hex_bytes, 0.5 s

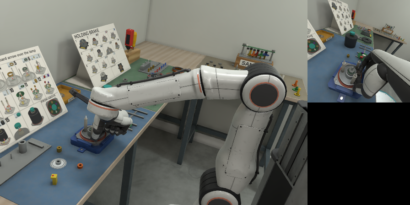R -115 599 852, -26 95 16, 43 -4 90, 4, tips 24 47 154, 26 83 157, 9 62 105, -14 57 94, -30 56 85. Base. Camera 1489, 6 45 89, 99 -14 0

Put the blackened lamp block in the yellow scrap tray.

800800800800800800FFF8108757D980A7C07D27FF7FA7C88008007D48088017D4800800800
